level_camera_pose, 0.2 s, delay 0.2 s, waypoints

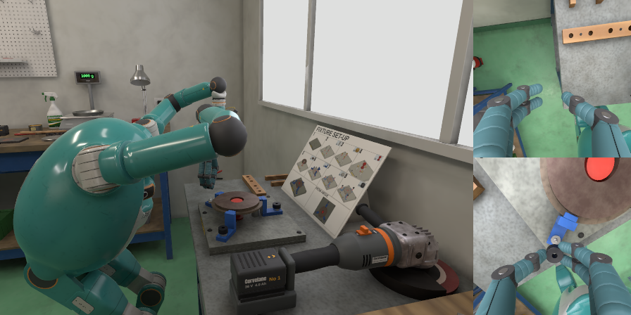R -94 350 963, 1 100 0, -33 0 -95, 16, tips 0 -15 145, 12 17 146, -12 19 146. L -80 265 1315, 0 100 0, 6 0 -100, 29, tips 0 23 145, 12 -23 147, -12 -22 146. Base. Camera 455, 0 26 97, 100 1 0
R476587491501600500467500405016t500500500i500500500m500500500 L480566579500600500506500400029t500500500i500500500m500500500 B500500500

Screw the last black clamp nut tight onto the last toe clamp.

R476588490501600499468500405002t500522488i500481492m500482493 L480567579500600500506500400028i500499500m500502499
